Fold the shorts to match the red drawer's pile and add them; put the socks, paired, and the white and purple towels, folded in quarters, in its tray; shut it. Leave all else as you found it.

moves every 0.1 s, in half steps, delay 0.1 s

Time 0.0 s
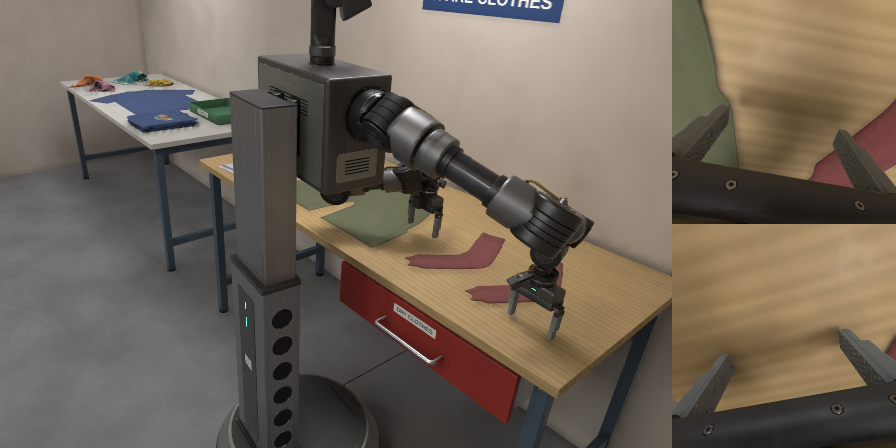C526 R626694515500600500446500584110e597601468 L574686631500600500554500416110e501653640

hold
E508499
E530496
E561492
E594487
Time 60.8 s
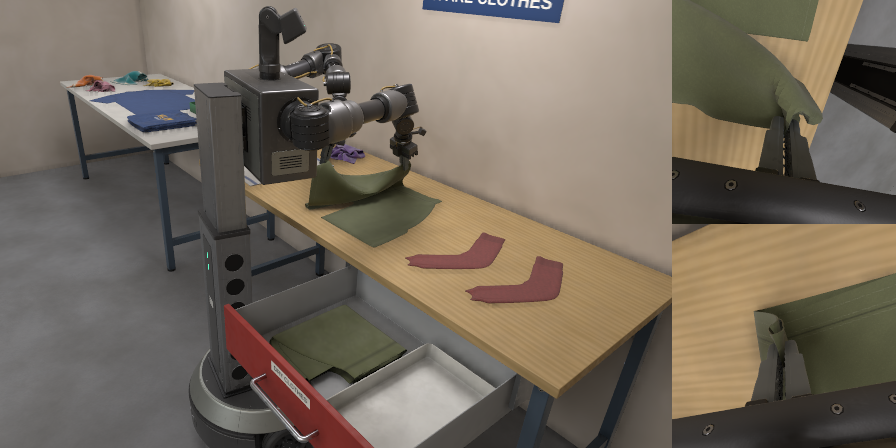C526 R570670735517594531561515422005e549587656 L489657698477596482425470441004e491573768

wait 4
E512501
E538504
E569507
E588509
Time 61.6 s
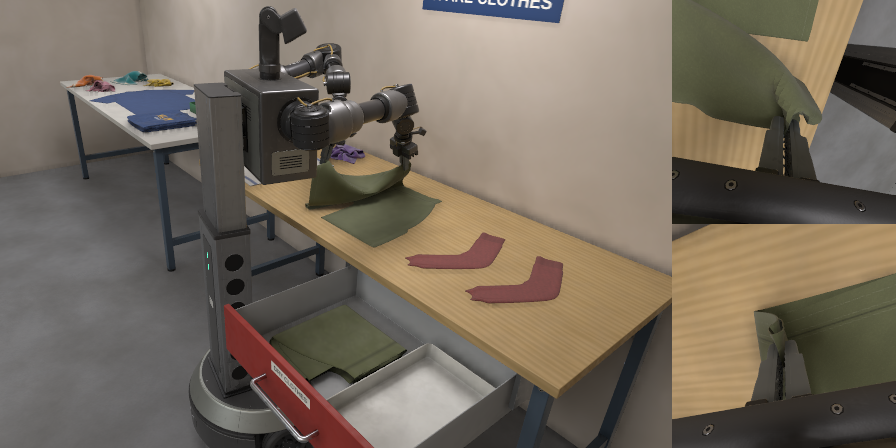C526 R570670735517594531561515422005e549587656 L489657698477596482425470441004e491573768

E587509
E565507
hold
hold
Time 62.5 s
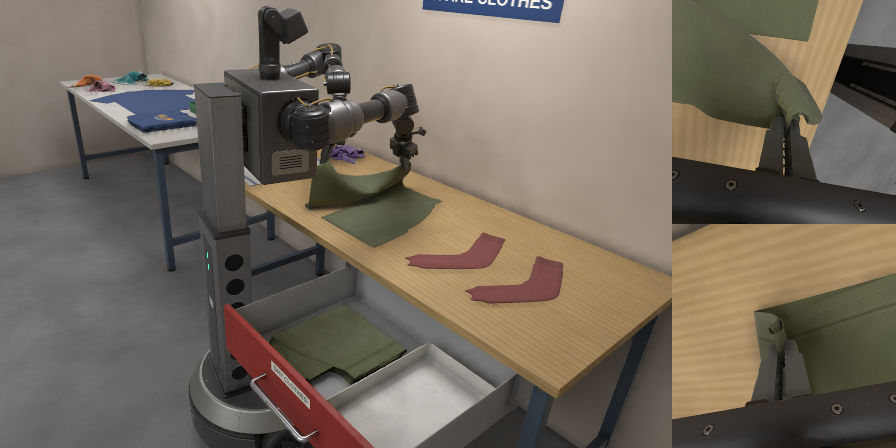C526 R570670735517594531561515422005e549587656 L489657698477596482425470441004e491573768

R515504488 L534496457500498491500
R523504482498500499500 L545494444501498489500
R523504482 L545496444498498490500
R521504486 L542496445498500490500
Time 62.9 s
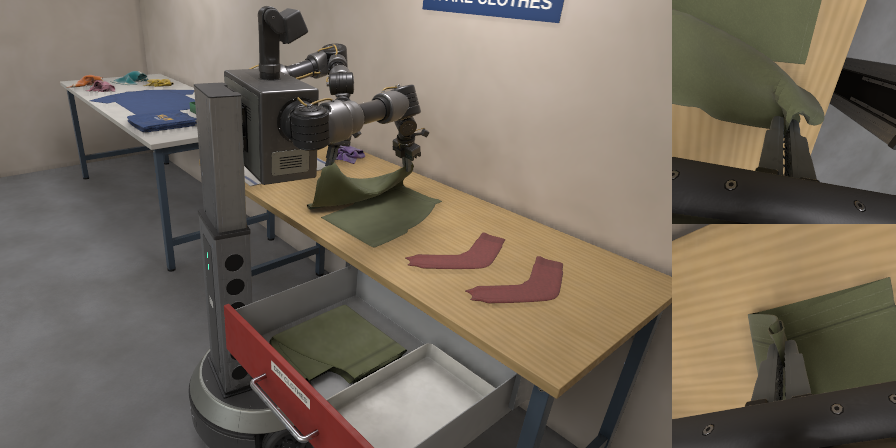C526 R573671733517594530561514422005e550588654 L496656690482597482424475440004e496572762

R518506487499498497500 L540498449499500488500
R518506487 L542498450499498488500
R517508484 L542498450499498488500
R519508485 L541498447499498488500e524490449
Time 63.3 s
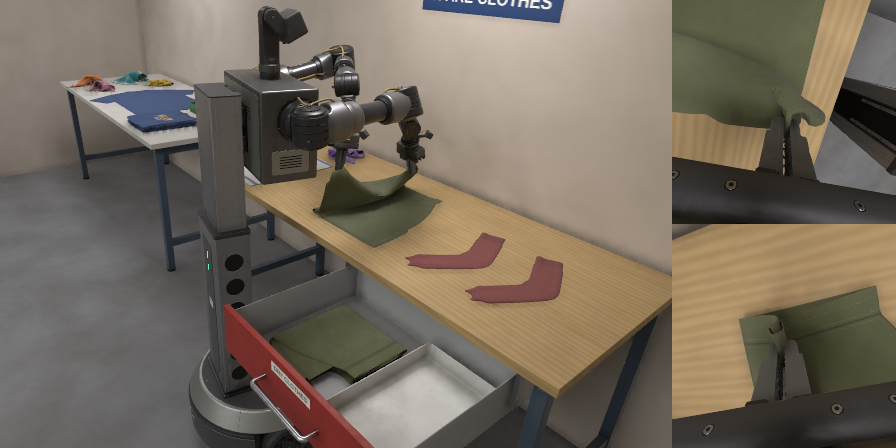C526 R577673730518594530562513423005e552588652 L504656679490598481423480440004e503572752

R516508486 L540500449499500488500
R515508488 L540502449499500488500
R514510487499500497500 L542506450499498488500
R516510486 L543512448498498490500
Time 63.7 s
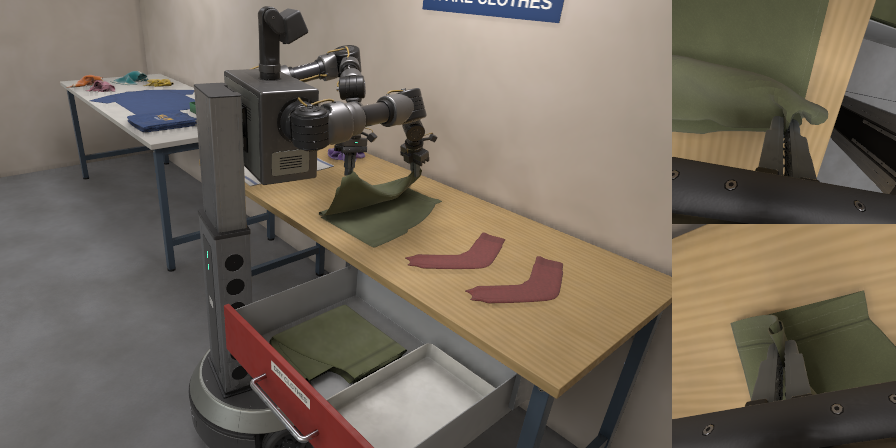C526 R581675727518594529562512423005e554589650 L514656667498598481422487439004e509571738

R515512485 L544518446498498490500
R515512485 L544524446497498489500
R515514485 L543528448498498487500
R514514487503500499500 L543532448499498488500
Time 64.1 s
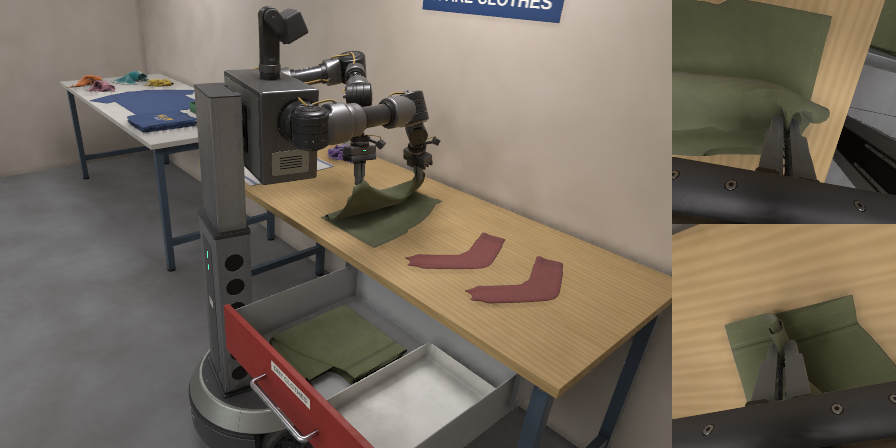C526 R584677724519594529562512423005e556590648 L522660657504598480422491438004e512574730

R513514489 L540534449498500490500e515522449
R511514488 L538536452497500489500
R511514488 L536534456498498487500
R510514489 L532534460499498488500
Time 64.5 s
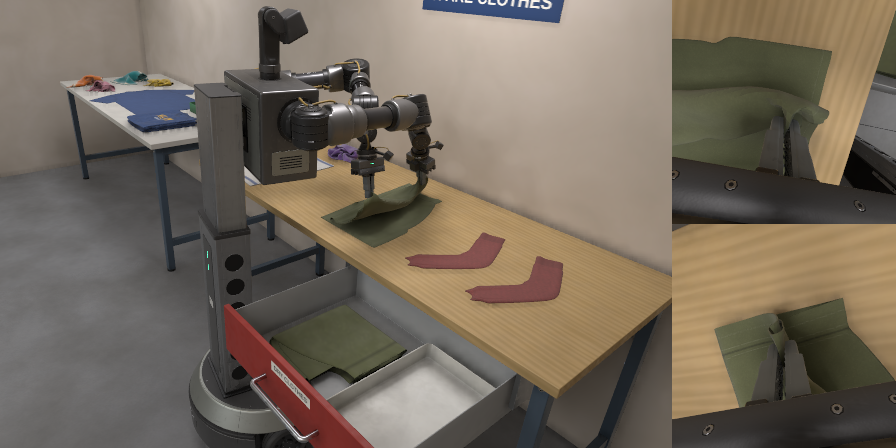C526 R587680721519593530562512423005e558592645 L530668647512597479422496438004e515579720

R509514491 L527532465498498490500
R508516493 L523532469497500492500
R508516493 L520532470497500494500
R508516493 L519534472496500495500
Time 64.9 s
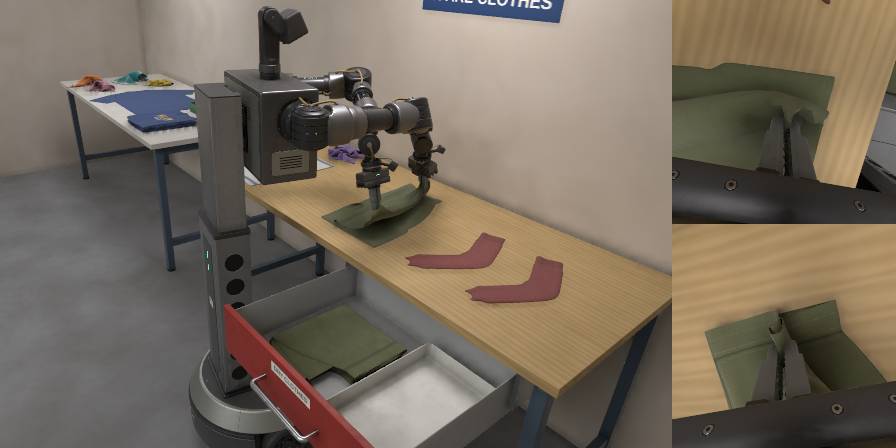C526 R588684720519593530562512423005e559595644 L536675639518596478422500437004e517586712

R508516493 L518534473496500495500
R505518494 L517534473495500497500
R505516494 L515534476495500497500
R507516495 L514536478496500495500
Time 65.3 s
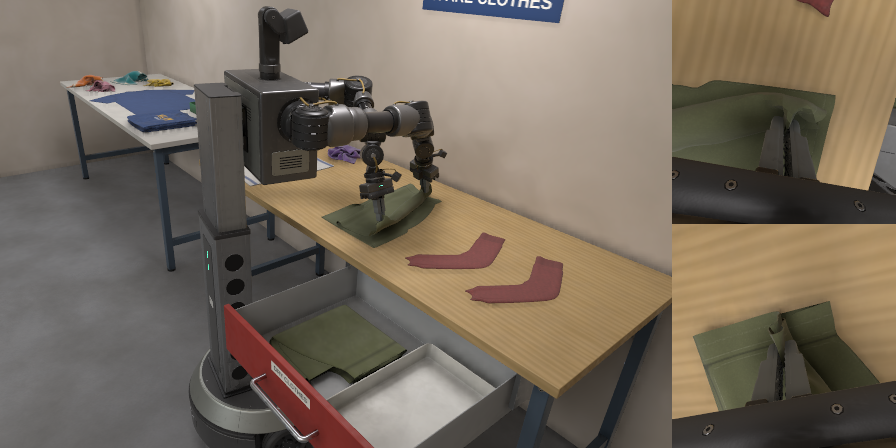C526 R590687718519593530562512423005e559597643 L540682634520595476422500437004e517592708

R506518497 L513536480496500495500
R504518497 L509538482496502495500e496550498
R504516497 L506536485495500497500
R503510499501500498500 L503524490496500498500
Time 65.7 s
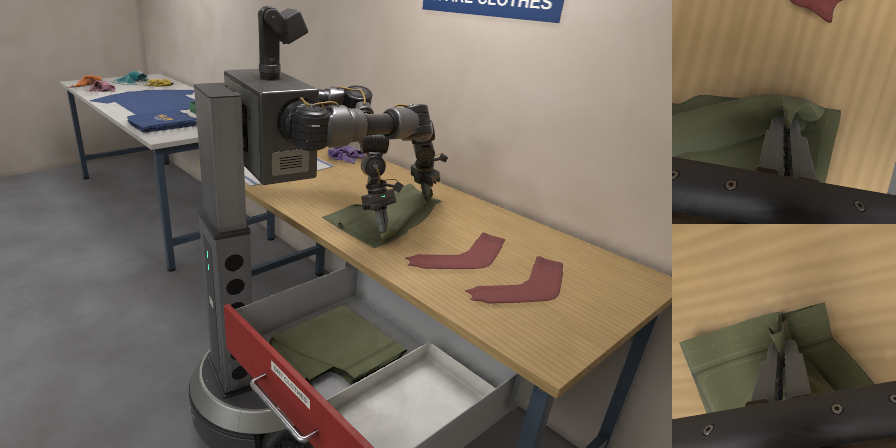C526 R591691717519593530562512423005e559600643 L542690630522594473422500437004e517600705

hold
hold
hold
hold
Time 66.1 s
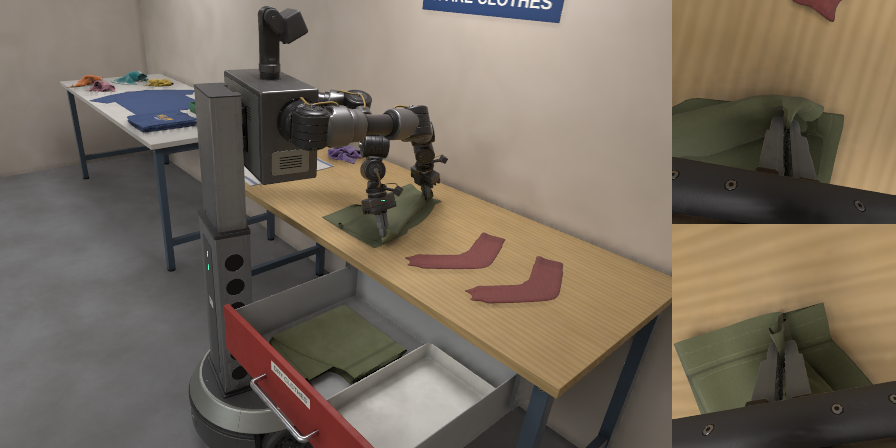C526 R591692717520593530563512423005e559601643 L543692630523593472422500437004e517604705

hold
R498490504 L490480511501500503500
R495478504 L481460524504500505500
R494470508 L474448532506502505500
R491472509 L474448532506502505500
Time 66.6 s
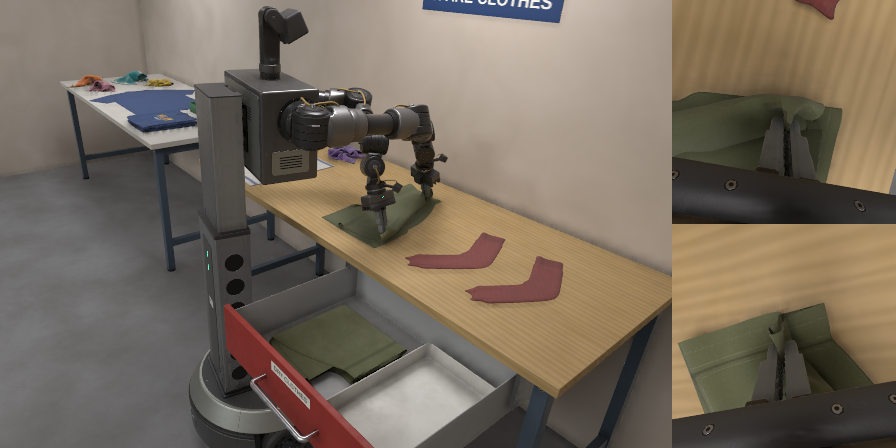C526 R591690717520593530563512423005e559599643 L541688632522594474423500437004e517601707

R491474509 L476448533506500505500
R492474507 L475450535508500506500
R491474509 L474450534508500506500
R491476509 L475450535508500506500
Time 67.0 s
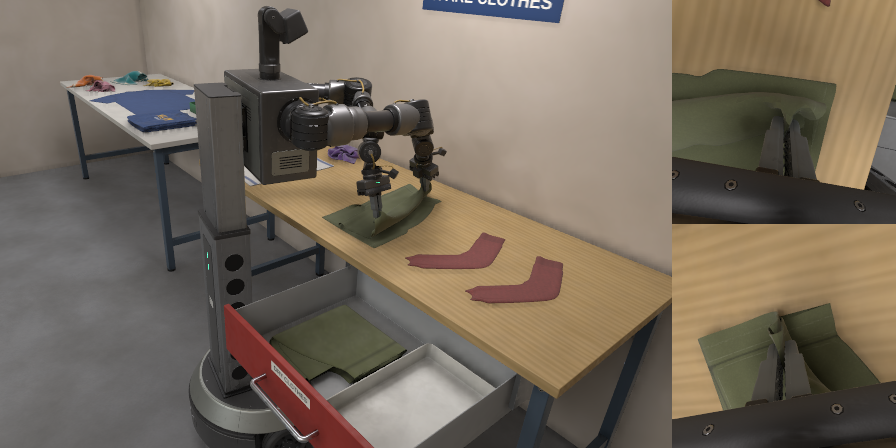C526 R590684719520593530563512423005e559596643 L536678638518596478422500437004e517593711

R490476511 L475450535506500505500e495448518
R490476511 L475452535506500505500e494452520
R488476510 L474450534507500508500e493454521
R488478510502500501500 L474450534506500510500e492454520
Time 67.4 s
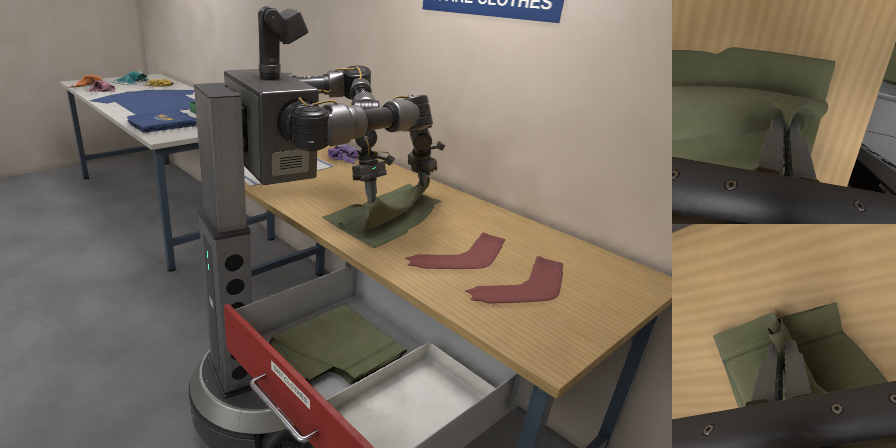C526 R588679721520593530563512423005e559592644 L531668645515597482422500437004e516583716

R487478511 L474448534506500510500e487438516
R489476512 L474446534505502512500e484432519
R486476513502500501500 L474446534505502512500e483440520
R485478515 L472448533505500512500
